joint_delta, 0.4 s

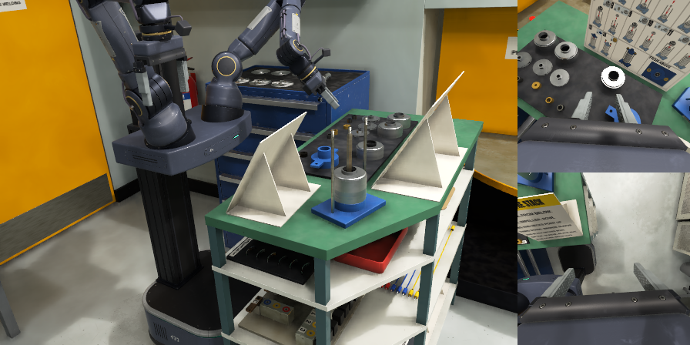R joints 11 -3 -5 90 -19 87 -16, 343 -401 1217, 0 0 -100, 0 -100 0, 110. L joints 32 36 57 124 -101 68 -71, 483 216 1038, 56 29 -77, 46 -89 1, 42. Torso joints 587. Base. Camera 1067 -1106 1453, -52 75 -42, 84 54 -7

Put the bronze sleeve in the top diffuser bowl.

L615485451561424483608500 B500500500
